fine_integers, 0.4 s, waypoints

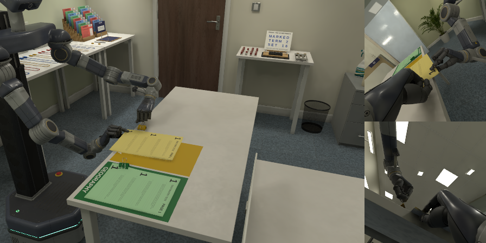R 531 40 761, 98 19 3, -3 -1 100, 0, tips 15 39 126, 16 54 126, 6 44 75, -10 40 66, -21 39 59. L 577 127 773, 1 -24 -97, -2 97 -24, 0, tips 35 -65 102, 21 -42 63, 5 -40 64, -10 -37 59, -22 -37 54. Base. Camera 1155 -1128 1490, -24 86 -45, 96 29 3
53072,3953,76106,10902,13202,13652,0,1485,3904,12559,1649,5419,12632,636,4362,7450,-964,4000,6622,-2088,3896,5937,57715,12666,77344,-402,31144,-3843,0,3501,-6544,10193,2050,-4202,6330,526,-4026,6361,-1002,-3748,5884,-2173,-3714,5448,0,0,0

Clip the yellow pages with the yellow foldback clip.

53086,3955,76222,10771,12738,14115,0,1689,6018,11741,2057,3217,11730,638,4368,6937,-960,3995,6115,-2007,3953,5466,57736,12651,76764,-402,31146,-3844,0,3459,-6556,10205,2059,-4150,6337,527,-4027,6349,-1006,-3750,5897,-2144,-3718,5433,16,-2,0
